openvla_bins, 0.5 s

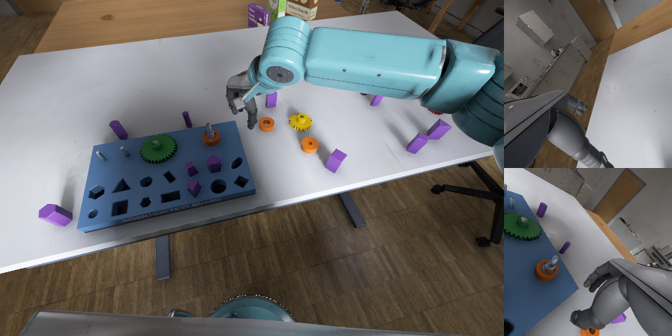R -21 -125 515, 1 55 84, -55 -70 46, 48, tips 15 15 125, 21 78 125, 4 79 126. L -503 -66 291, 0 55 83, 87 41 -27, 96, tips 15 12 123, 21 -106 124, 4 -106 125. Camera 428, 0 -55 -83

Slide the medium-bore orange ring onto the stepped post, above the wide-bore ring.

168 121 157 128 123 121 130 128 128 128 128 128 128 128 128 128 128 128 128 128 128 128 255 128 128 128 128 128 128 128 128 128
